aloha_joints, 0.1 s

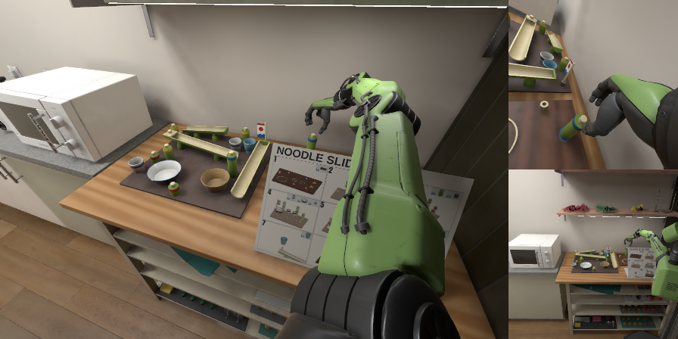R joints -50 106 26 52 119, 414 -776 164, 14 -4 -99, 95 -29 14, 48, tips 15 15 124, 24 77 125, 6 78 125, -10 40 66. Torso joints 616. Base. Head -49 39. Camera 106 -65 552, 51 -58 -63, -75 -66 0
[-0.867, 1.859, 0.454, 0.901, 2.083, 0.50, 0.015, 0.015, 0.124, 0.024, 0.077, 0.125, 0.006, 0.078, 0.125, -0.010, 0.040, 0.066, 0.616, 0.000, 0.000, 0.000, -0.855, 0.684]

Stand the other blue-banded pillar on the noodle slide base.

[-0.838, 1.870, 0.491, 0.929, 2.028, 0.50, 0.015, 0.015, 0.124, 0.024, 0.078, 0.125, 0.006, 0.078, 0.125, -0.010, 0.040, 0.065, 0.616, 0.000, 0.000, 0.000, -0.854, 0.684]
